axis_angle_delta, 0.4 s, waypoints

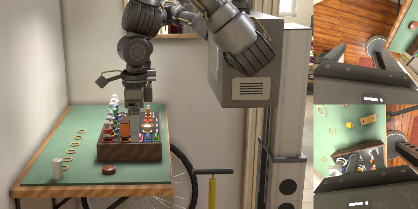R 385 -385 158, 0 0 -100, -100 1 0, 39. L 387 359 273, 0 0 -100, 0 -100 0, 110. Base. Camera 336 1381 644, 0 -96 -29, -100 1 -2

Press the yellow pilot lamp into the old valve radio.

right position: 5.0 -8.6 -8.4; rotation: 0.13 0.30 0.95 0.5
left position: 0.1 -0.1 0.0; rotation: 0.93 0.38 -0.01 0.1
